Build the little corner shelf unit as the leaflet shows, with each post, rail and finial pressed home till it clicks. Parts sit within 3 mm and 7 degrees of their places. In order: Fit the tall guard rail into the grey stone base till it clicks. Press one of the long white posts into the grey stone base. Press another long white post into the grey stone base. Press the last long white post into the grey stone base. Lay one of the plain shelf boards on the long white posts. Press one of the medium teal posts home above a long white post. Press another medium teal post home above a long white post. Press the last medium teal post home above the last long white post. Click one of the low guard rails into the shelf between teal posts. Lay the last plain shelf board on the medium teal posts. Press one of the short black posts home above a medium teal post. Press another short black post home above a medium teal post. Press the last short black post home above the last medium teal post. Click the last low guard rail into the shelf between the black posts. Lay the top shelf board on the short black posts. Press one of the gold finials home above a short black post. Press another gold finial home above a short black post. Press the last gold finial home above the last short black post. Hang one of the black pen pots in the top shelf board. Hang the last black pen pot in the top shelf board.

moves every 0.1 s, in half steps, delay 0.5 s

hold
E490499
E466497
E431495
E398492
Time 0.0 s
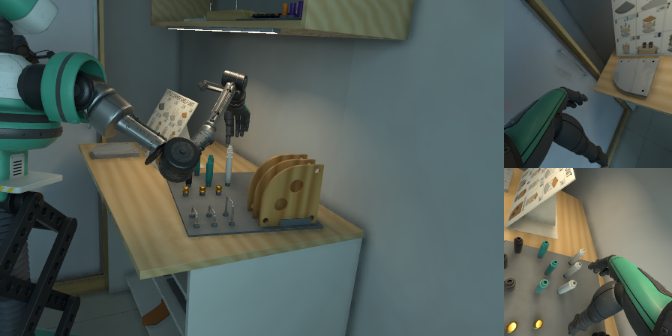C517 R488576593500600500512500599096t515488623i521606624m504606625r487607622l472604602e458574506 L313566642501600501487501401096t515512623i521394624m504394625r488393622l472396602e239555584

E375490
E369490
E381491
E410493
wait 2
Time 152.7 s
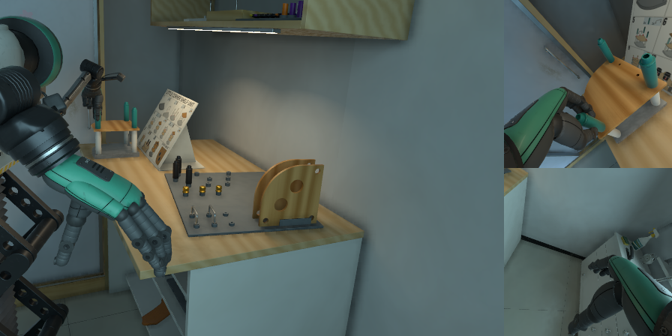C517 R461566366500600500599500513096t515488623i521606624m504606625r487607622l472604602e366559374 L351583660499600501536501407016t515471624i524438625m506440625r490457556l478458551e330584575

Lm500495500r500501504l501501504
Lr500503504l501502504
L500488500t500493500i500505500m500505500r500501506l500501505
L500464500t500494500i500505500m500505500e497488524
L508438494500502500500i500505500m500505500r500499503
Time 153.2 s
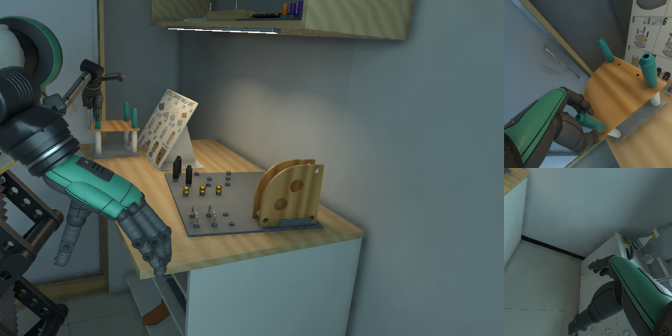C517 R461566366500600500599500513096t515488623i521606624m504606625r487607622l472604602e366559374 L351583660499600500536501407035t515478624i523429625m506429625r490458558l478460553e330584575

L521422485500508500500t500496500i500504500m500504500
L544432468500514500500t500493498i500504499m500504499r500500499l501499499
L569464452500522500500t501482495i499509498m500509497r500500497l501499498e546506505
L586492440498526501500t502477492i498511496m500511495l501500497e596530468
L595504436498528501500t499506502i500498501m500498501r500500501l500500501e615534450
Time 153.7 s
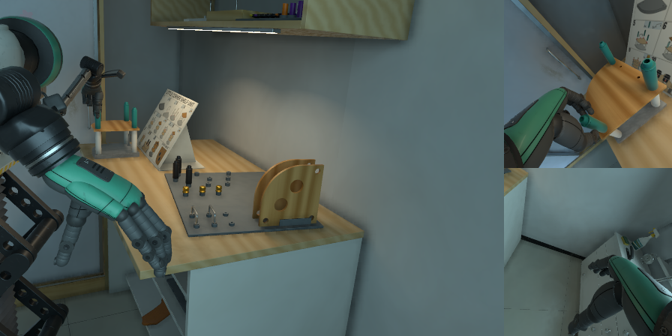C517 R461566366500600500599500513096t515488623i521606624m504606625r487607622l472604602e366559374 L352577659499600500536501407026t515474624i524433625m506433625r490460566l478461560e330582579

L595506433500528500500t499513504i501494502e591526447
L591512428500530500500t499515505l500500502e555520448
L586516425500530500500e531518450
L583518422498530501500e512516453
L581522419498530501500
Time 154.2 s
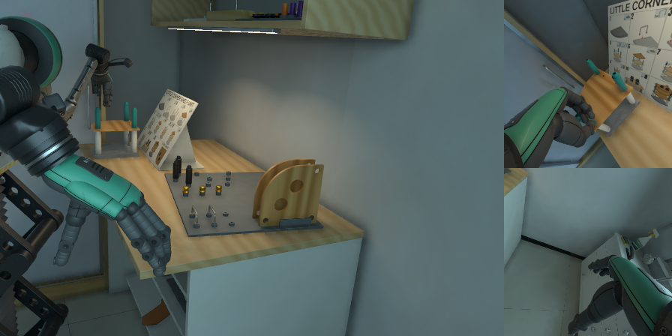C517 R461566366500600499599500513096t515488623i521606624m504606625r487607622l472604602e366559374 L369569647500600500518500402000t516456620i522442623m506443622r490460564l479461558e346585578

L578526416497530500500
L575528413499530498500
L574528411499530498500
L574528411497530500500
L574528414497530500500
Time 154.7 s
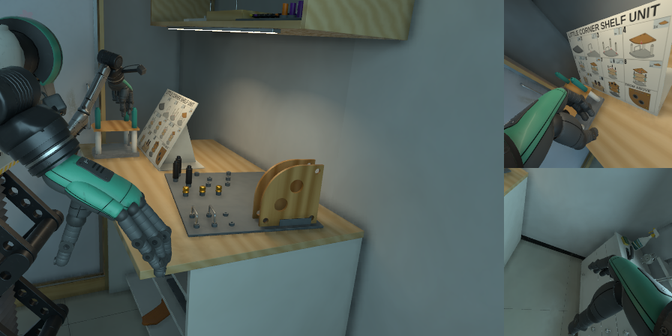C517 R461566366500600499599500513096t515488623i521606624m504606625r487607622l472604602e366559374 L391572628499600501492501400020t515471625i524436625m506436625r490460566l479461560e354589565

L574528414499530498500
L574528414499530498500e493504480
L575526413499530498500e488500510
L575528413498530501500e485496544
L574530414498530501500e492490565
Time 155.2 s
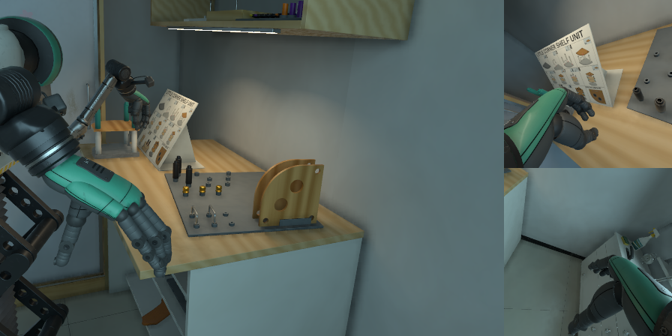C517 R461566366500600500599500513096t515488623i521606624m504606625r487607622l472604602e366559374 L410579606499600501467500406020t515471625i524436625m506436625r490460566l479461560e353592554

L571530414497530500500e507490554
L571528414497530500500e522494523
L572528415497530500500e533496496
L573526412497530500500e537498487
L570526409497530500500e539492506
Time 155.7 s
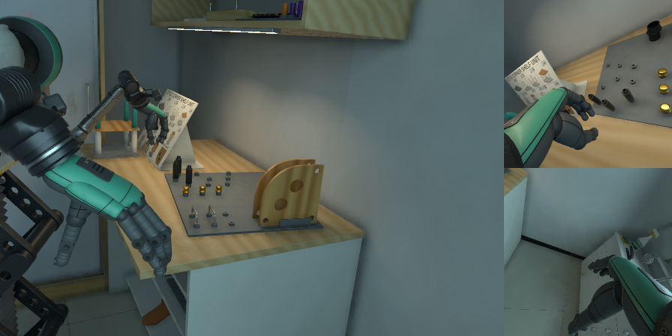C517 R461566366500600500599500513096t515488623i521606624m504606625r487607622l472604602e366559374 L429585584499600501444501417020t515471625i524436625m506436625r490460566l479461560e351591559

L566526408499530498500e541490508
L560526407499530498500e540492498
L556524403497530500500e544490499
L552522401497528500500e547486500
L549522403497528500500e549480506
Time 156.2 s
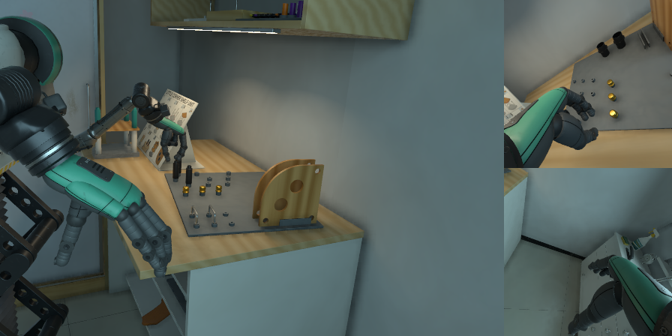C517 R461566365500600500599500513096t515488623i521606624m504606625r487607622l472604602e366559374 L447592562499600500424500435020t515471625i524436625m506436625r490460566l479461560e359590561

L548522405497526500500e548482498
L539522422499522498500e545482504
L526526447499514498500e526486506
L513524476497508500500e511492507
L505514493
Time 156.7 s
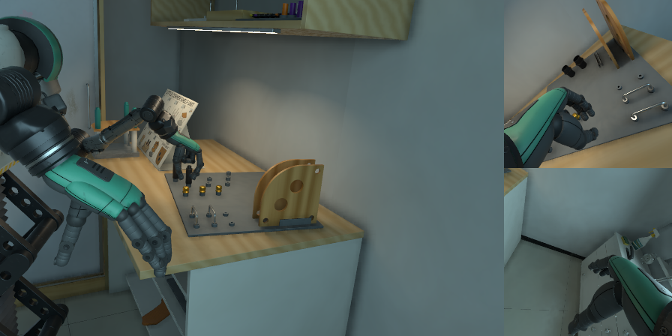C517 R461566366500600500599500513096t515488623i521606624m504606625r487607622l472604602e366559374 L462597537499600500410499457020t515471625i524436625m506436625r490460566l479461560e371586561

hold
L501500502500500500500
hold
L500500500
L499500498
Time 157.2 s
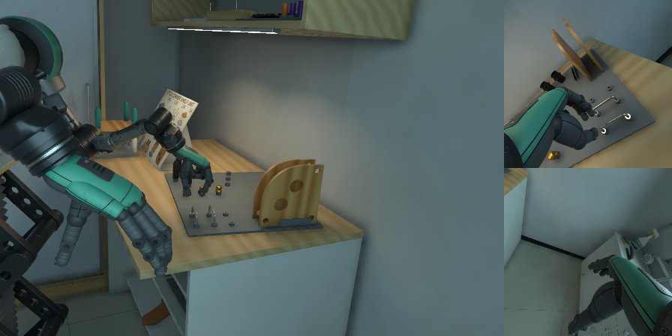C517 R461566366500600500599500513096t515488623i521606624m504606625r487607622l472604602e366559374 L468602524500600500405499468020t515471625i524436625m506436625r490460566l479461560e377584561

L501508489502500499500
L505516478
L507528468500500497500e508498494
L507534468e511494504
L504534481e506496508
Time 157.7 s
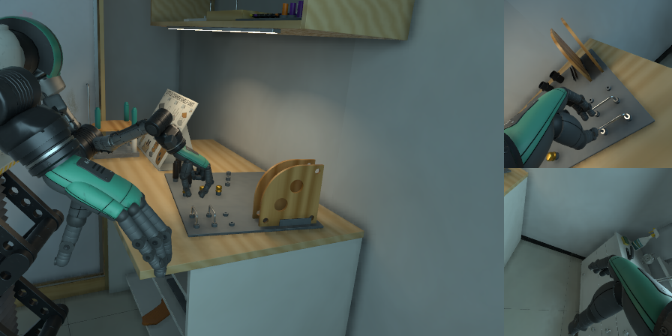C517 R461566366500600500599500513096t515488623i521606624m504606625r487607622l472604602e366559374 L468602524500600500405499468020t515471625i524436625m506436625r490460566l479461560e377584561

L502528493
L502518499
hold
hold
Lt500496500i500502500m500502500
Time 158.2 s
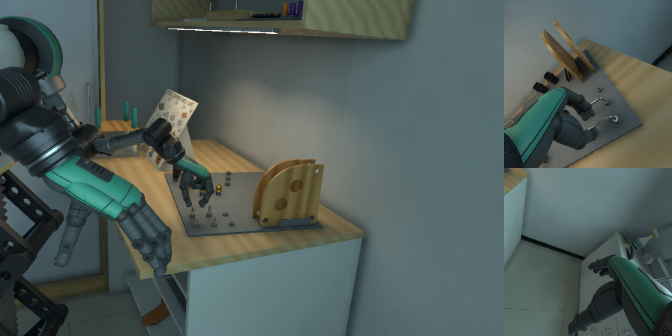C517 R461566365500600500599500513096t515488623i521606624m504606625r487607622l472604602e366559374 L469609518501600500405501468020t515471625i524436625m506436625r490460566l479461560e379583561

Lt500494500i500504500m500504500
Lt500494500i500504500m500504500
Lt500494500i500505500m500505500
Lt500495500i500505500m500505500
Lt500495500i500505500m500505500
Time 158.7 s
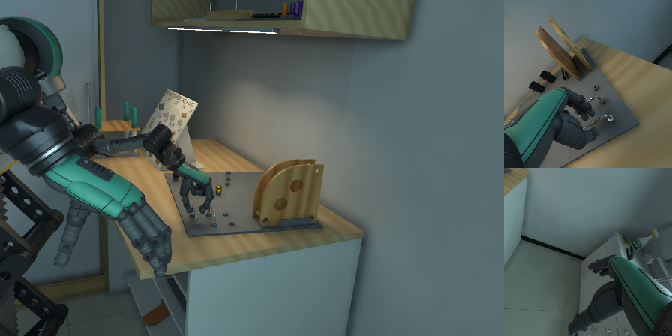C517 R461566366500600500599500513096t515488623i521606624m504606625r487607622l472604602e366559374 L469612518501600500405501468019t515470625i524436625m506436625r490460566l479461560e378583561

Lt500495500i500505500m500505500
Lt500498499i500501500m500501500
Lt500493497i499502499m500501499r500500499l500500499
Lt501488495i499504498m500503497r500500497l500500497
Lm500504497l501500497
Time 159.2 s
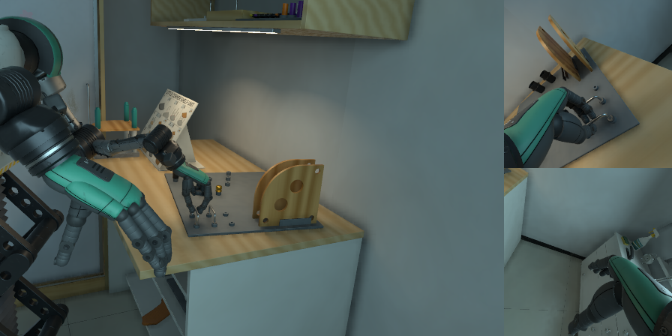C517 R461566366500600500599500513096t515488623i521606624m504606625r487607622l472604602e366559374 L469611518501600500405501468004t515462625i524443626m506443625r490460566l479461560e378583561

Lt501490497i499505498m500505498r500500497
Li499506498r500500497l501499498
Ll500500498
Li499505498r500500497l500500498
Lr500500497l500500498
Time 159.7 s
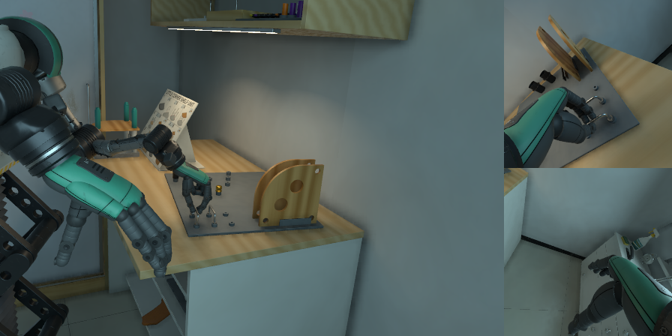C517 R461566366500600500599500513096t515488623i521606624m504606625r487607622l472604602e366559374 L469612518501600500405501468002t515460624i524444626m506443625r490460563l479461557e378583561

L498494501
L498486501r500499498l500499498
L498478501
L500476503
L498476510r499499499l500499499
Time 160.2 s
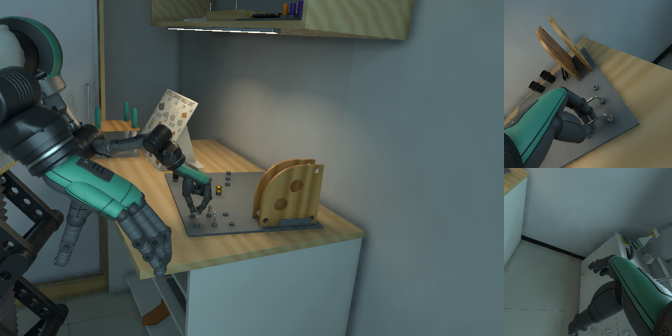C517 R461566366500600500599500513096t515488623i521606624m504606625r487607622l472604602e366559374 L469612518501600500405501468002t515461624i524444625m507444625r490460559l479460554e378583561

L494476524
L489472543500498500500
L483464567r500499499
L479456583500498500500
L475452592501498502500
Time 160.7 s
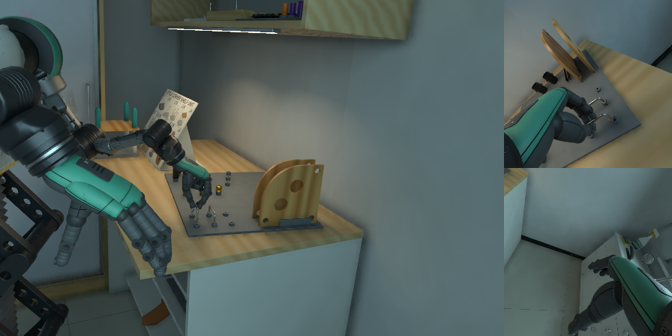C517 R461566366500600500599500513096t515488623i521606624m504606625r487607622l472604602e366559374 L469607518501600500405501468002t515461624i524444625m507444625r490459557l478459552e379583561

L474448596501496502500
L470450598e471482561
L469452600500498500500e466480562
L466456599500498500500e461478559
L462458598500496500500
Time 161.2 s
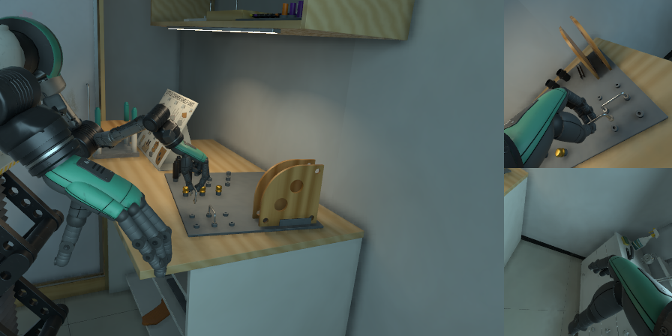C517 R461566366500600500599500513096t515488623i521606624m504606625r487607622l472604602e366559374 L465598535502600500406501466002t515461624i524444625m507444625r490458556l478459551e374582571

L456460597
L454464597501498502500
L454468597501496502500
L451470597
L449472595
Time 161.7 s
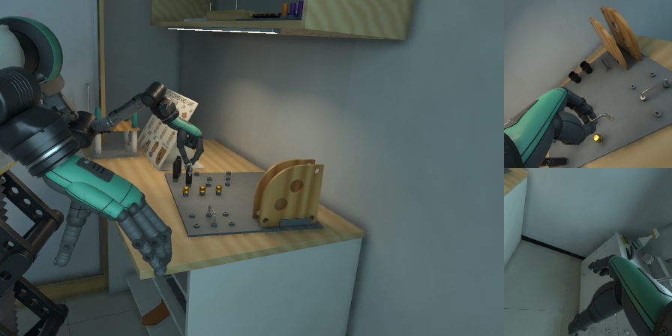C517 R461566366500600500599500513096t515488623i521606624m504606625r487607622l472604602e366559374 L457586560502600500407502464002t515461624i524444625m507444625r490458556l478459551e364577586

L449470595500498500500
L448472596501496502500
L449472598501496502500
L451472597
L451472597500496500500
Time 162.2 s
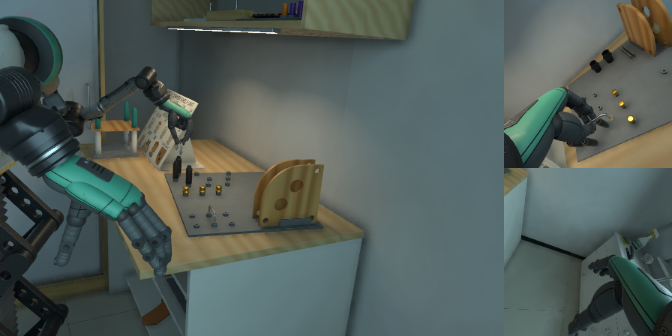C517 R461566366500600500599500513096t515488623i521606624m504606625r487607622l472604602e366559374 L444579585502600500408502462002t515461624i524444625m507444625r490458556l478459551e349572596

L449472598
L449472598501496502500
L449470598501496502500
L449470598t502490497r500499499
L448472599500496500500
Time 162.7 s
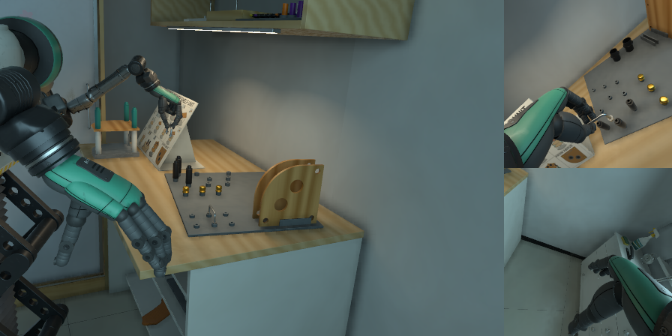C517 R461566366500600500599500513096t515488623i521606624m504606625r487607622l472604602e366559374 L431572610501600500409501459002t515461624i524444625m507444625r490458556l478459551e338570598

L446472598
L446472598501496502500
L446472598
L445476596501496502500
L441480594
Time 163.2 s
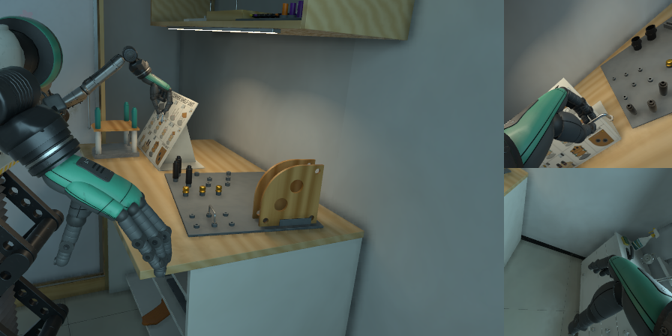C517 R461566366500600500599500513096t515488623i521606624m504606625r487607622l472604602e366559374 L418565635501600500410501456002t516461625i524444625m507444625r490457556l478459551e335568599

L438484594503496500500m499506497
L434488592503496500500
L430494591503496500500
L427498588501496502500
L426502586501496502500
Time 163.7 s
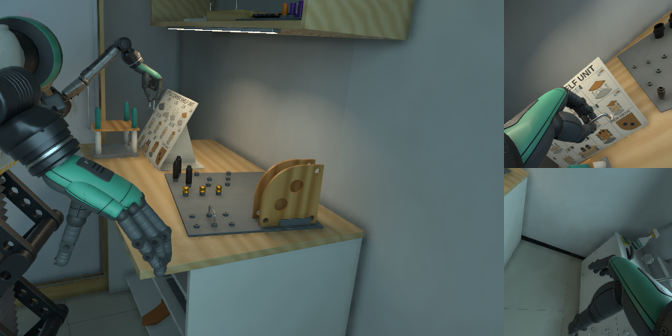C517 R461566366500600500599500513096t515488623i521606624m504606625r487607622l472604602e366559374 L403560659500600499411500454002t516461625i524444625m507444625r490457556l478459551e335561604

L428516582501496502500
L433540575503496500500
L448564560m500504498
L469584537
L486586517501498502500e490522488
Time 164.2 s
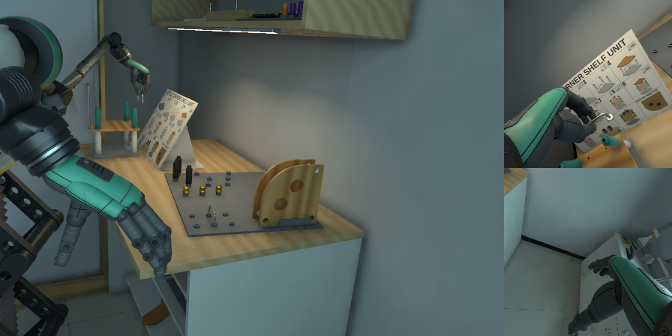C517 R461566366500600500599500513096t515488623i521606624m504606625r487607622l472604602e366559374 L386559681500600500412500452002t516461625i524444625m506444625r490457556l478459551e334553609

L495570507
L498544501
hold
L502506499
hold
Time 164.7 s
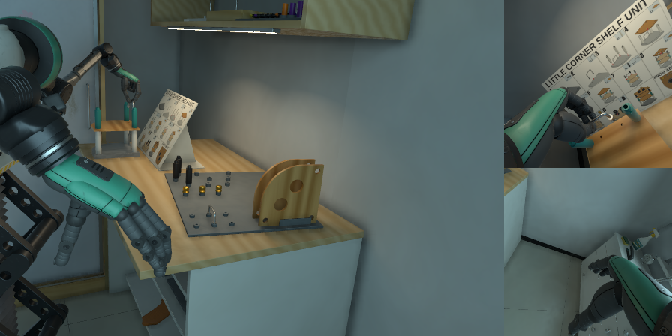C517 R461566366500600500599500513096t515488623i521606624m504606625r487607622l472604602e366559374 L375574694500600500413500450002t516461625i524444625m506444625r490457556l478459551e333553609

L500500500
L500500500
L500512497500504497500
L502528496499508493500
L502532496
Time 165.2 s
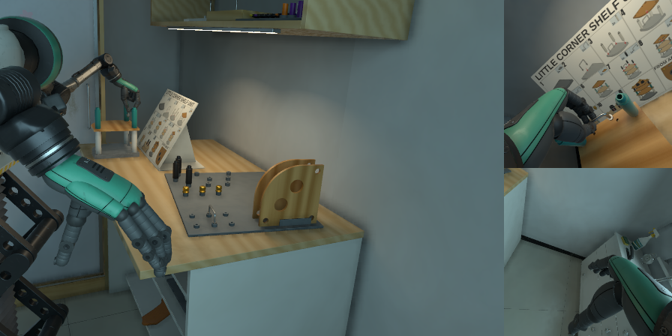C517 R461566366500600500599500513096t515488623i521606624m504606625r487607622l472604602e366559374 L374580694500600500413500450002t516461625i524444625m506444625r490457556l478459551e333555608

L502524499
L502516499
L500514500
L499508498500502500500
hold
L500500500
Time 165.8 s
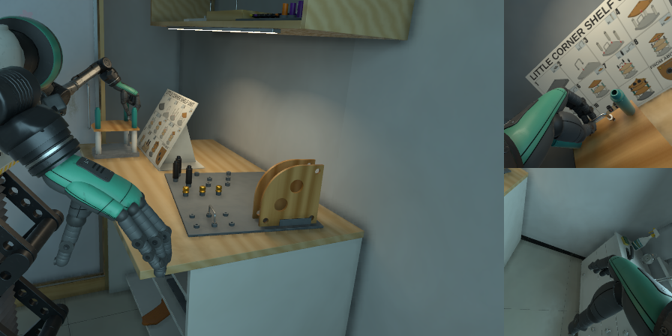C517 R461566366500600500599500513096t515488623i521606624m504606625r487607622l472604602e366559374 L375585693503600500412503453002t516461625i524444625m506444625r490457556l478459551e333557607

hold
hold
Lt500494498i499503499m500502499
Lt500499500i500501500m500501500
Lt500501500i500499500m500499500
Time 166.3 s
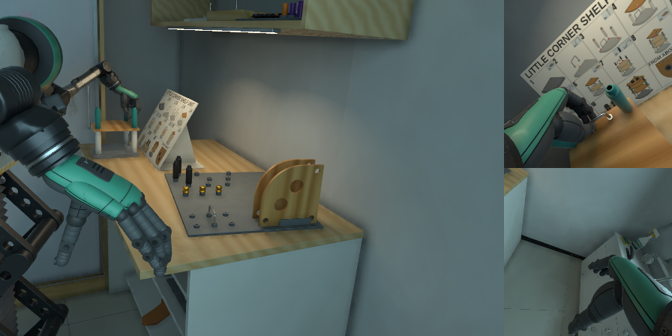C517 R461566366500600500599500513096t515488623i521606624m504606625r487607622l472604602e366559374 L375588693503600500411503454002t516461625i524444625m506444625r490457556l478459551e333558606

Lt500501500i500498500m500498500
Lt500502500i500497500m500497500
Lt500502500i500497500m500497500
Lt500504500
Lr500501502l500501502
Lm500499500r500502506l500501503
Lr500501505l501503504
Lr500501503l501501505
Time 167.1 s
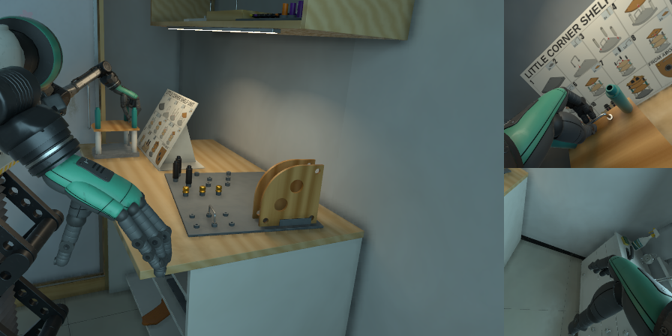C517 R461566366500600500599500513096t515488623i521606624m504606625r487607622l472604602e366559374 L375588693503600500411503454007t516464625i524441625m506442625r490457556l478459551e333558606

Lr500500502
L500496500r500500502l500500503
L500492500r500500502
L500486500r500500502l500500502
L500486500r500500502
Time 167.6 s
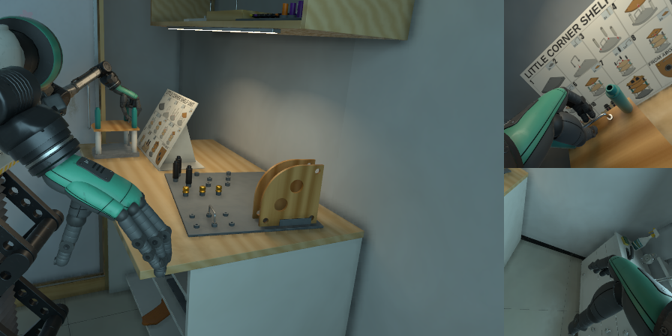C517 R461566366500600500599500513096t515488623i521606624m504606625r487607622l472604602e366559374 L375588693503600500411503454012t515467625i524440625m506440625r490459561l479461555e333558606

L500488500r500500502
L500492500
Lr500501501
hold
Lt500493499i500505500m500504500
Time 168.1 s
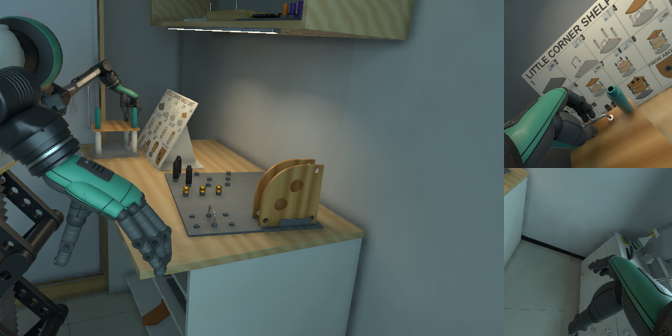C517 R461566366500600500599500513096t515488623i521606624m504606625r487607622l472604602e366559374 L375586693503600500411503454012t515467625i524440625m506439625r490459564l478461559e333557607

hold
Li500505500m500504500
Lt499496500i500506500m500504500
L500500500i500505500m500504500
Lt500497500m500505500
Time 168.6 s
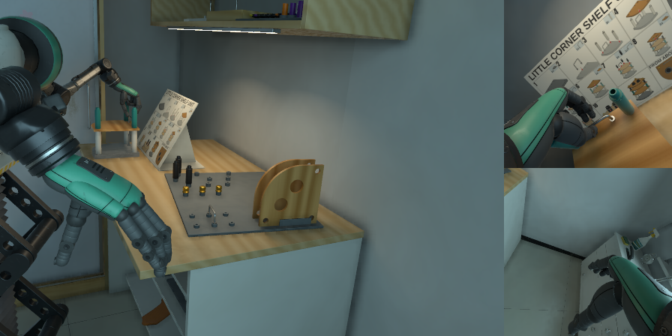C517 R461566366500600500599500513096t515488623i521606624m504606625r487607622l472604602e366559374 L375585693503600500411503454010t516466625i524441625m506440625r490460566l478461560e333557607

L500504500t500497499i499503499m500501499
L500508500t502486495i498508497m500506497r500500498l501500498
L500514500t503474488i496513494m499511494r500500497l501500497
L500516500t504474487i496514494m499512494r500500497
L499522498t505468482i495517492m498515492r500500497l501500497
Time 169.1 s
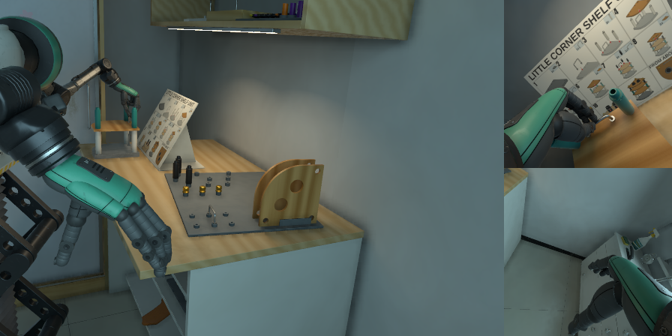C517 R461566366500600500599500513096t515488623i521606624m504606625r487607622l472604602e366559374 L375585693503600500411503454000t515459624i524448626m506447625r490460566l478461560e333557607

L497528500m498515491r500500497
L497530500r500500497l500500498
Li495516492r500500497l500500498
L498528501l500500498
Lr500499497l500499498
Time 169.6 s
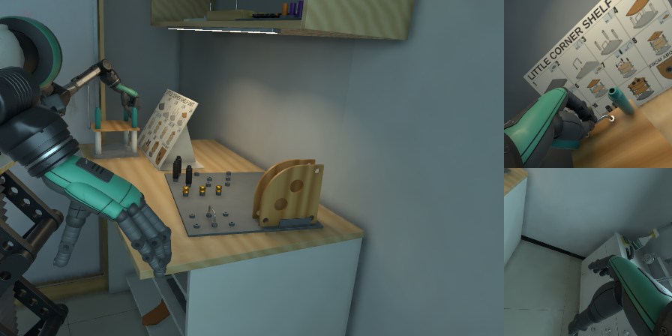C517 R461566365500600500599500513096t515488623i521606624m504606625r487607622l472604602e366559374 L375586693504600501411504454000t515455623i524451625m508448624r490460562l479461557e333557607

hold
Lt505470483i495515492m499514492l500499498
L498514501t504476488i496512494m499511494r499499499
L498500501t504479490i497510495m500509495
L498496501t503485494i498506497m500506497r500499501l500500501
Lt501499498i499497499m500498499r500501506l501501505
Lt500511501i500490501m500492501r500501505l500501504
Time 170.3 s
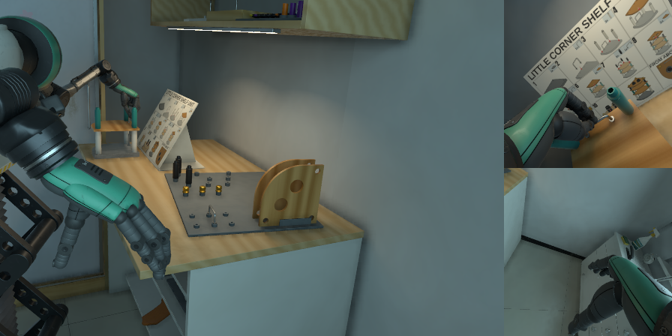C517 R461567365500600500599500513096t515488623i521606624m504606625r487607622l472604602e366559374 L375586693504600501411504454000t514455623i524452625m506448624r490459557l479460552e333557606

L500498500t500513501i501490501m501491501l500501506
Lt500511502i501492501r500500502
Li499496500r500500502l501501503
Lr500500502
Lr500500502
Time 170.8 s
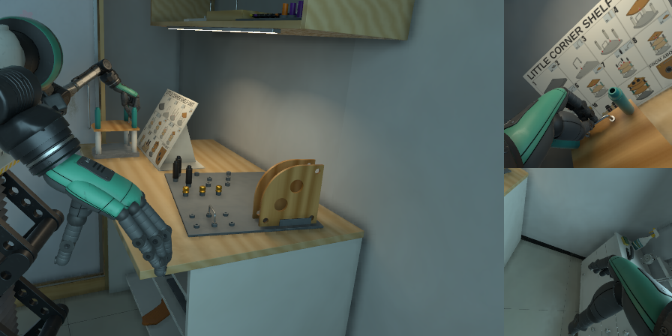C517 R461566366500600500599500513096t515488623i521606624m504606625r487607622l472604602e366559374 L375586693503600500411503454000t515455623i524448625m506447624r490459560l479460554e333557607

L499504498r500500502
L500510500r500500502
L500514500
L500514500
hold
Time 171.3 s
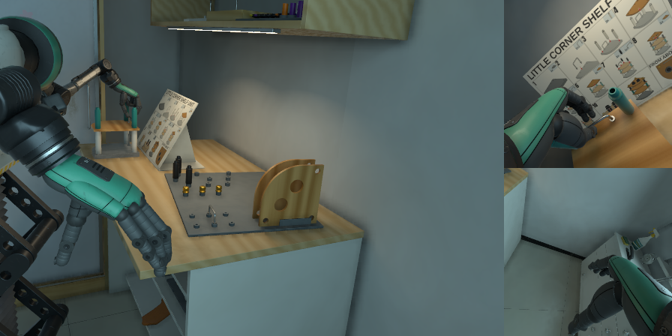C517 R461566366500600500599500513096t515488623i521606624m504606625r487607622l472604602e366559374 L375585693503600500411503454014t515468624i523439625m507439625r490460564l479461559e333557607

hold
Lt500497500i500502500m500502500
L500500500t500495500i500505500m500505500
Lt500495500
Lt500495500i500506500m500505500
